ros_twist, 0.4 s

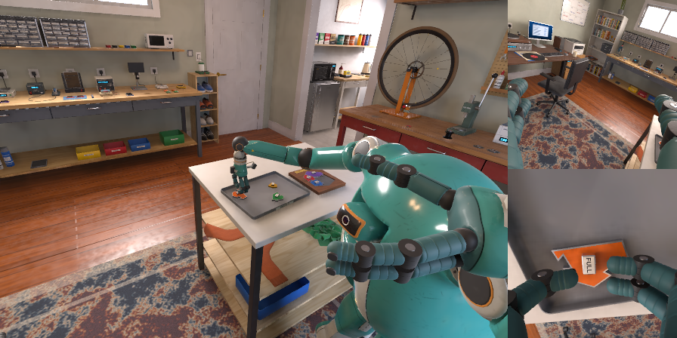R 456 -544 34, -1 -1 -100, -48 88 0, 26, tips 0 -22 129, 12 21 130, -12 21 131. L 308 290 539, 90 -43 -7, -40 -88 24, 126, tips 0 75 145, 12 -74 147, -12 -74 147. Base. Camera 425 523 693, -3 -89 -45, -100 1 5

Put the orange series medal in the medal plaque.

right_twist: {linear: {x: 0.001, y: -0.002, z: -0.008}, angular: {x: 0.01, y: 0.01, z: 0.00}}
right_gripper: {position: 0.026}
right_thumb: {thumb_x: 0.000, thumb_y: 0.000, thumb_z: 0.000}
right_index: {index_x: 0.000, index_y: 0.000, index_z: 0.000}
right_middle: {middle_x: 0.000, middle_y: 0.000, middle_z: 0.000}
left_twist: {linear: {x: 0.000, y: 0.000, z: 0.000}, angular: {x: 0.00, y: 0.00, z: 0.00}}
left_gripper: {position: 0.126}
left_thumb: {thumb_x: 0.000, thumb_y: 0.000, thumb_z: 0.000}
left_index: {index_x: 0.000, index_y: 0.000, index_z: 0.000}
left_middle: {middle_x: 0.000, middle_y: 0.000, middle_z: 0.000}
cmd_vel: {linear: {x: 0.000, y: 0.000}, angular: {z: 0.000}}
